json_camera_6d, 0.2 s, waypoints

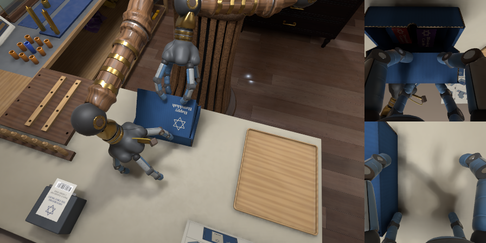R -126 117 737, 37 43 82, -79 61 3, 180, tips 0 -100 179, 100 0 179, 0 100 179, -100 0 179. L -22 -95 718, -14 90 40, 83 -12 55, 76, tips 0 47 179, 48 0 179, 0 -48 179, -48 0 179. Base. Camera 1555, -2 -48 -88
{"right": {"position": [-0.126, 0.117, 0.737], "rotation": [0.490, 0.663, -0.566, -0.790, 0.612, 0.034], "gripper": 0.180, "thumb": [0.000, -0.100, 0.179], "index": [0.100, 0.000, 0.179], "middle": [0.000, 0.100, 0.179], "ring": [-0.100, 0.000, 0.179]}, "left": {"position": [-0.022, -0.095, 0.718], "rotation": [-0.542, -0.409, 0.734, 0.829, -0.117, 0.546], "gripper": 0.076, "thumb": [0.000, 0.047, 0.179], "index": [0.048, 0.000, 0.179], "middle": [0.000, -0.048, 0.179], "ring": [-0.048, 0.000, 0.179]}, "base": [0.000, 0.000, 0.000]}

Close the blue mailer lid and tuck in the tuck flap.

{"right": {"position": [-0.126, 0.117, 0.737], "rotation": [0.490, 0.663, -0.566, -0.790, 0.612, 0.034], "gripper": 0.181, "thumb": [0.000, -0.100, 0.179], "index": [0.100, 0.000, 0.179], "middle": [0.000, 0.100, 0.179], "ring": [-0.100, 0.000, 0.179]}, "left": {"position": [-0.021, -0.098, 0.732], "rotation": [-0.546, -0.360, 0.756, 0.822, -0.054, 0.568], "gripper": 0.076, "thumb": [0.000, 0.047, 0.179], "index": [0.049, 0.000, 0.180], "middle": [0.000, -0.048, 0.179], "ring": [-0.047, 0.001, 0.178]}, "base": [0.000, 0.000, 0.000]}
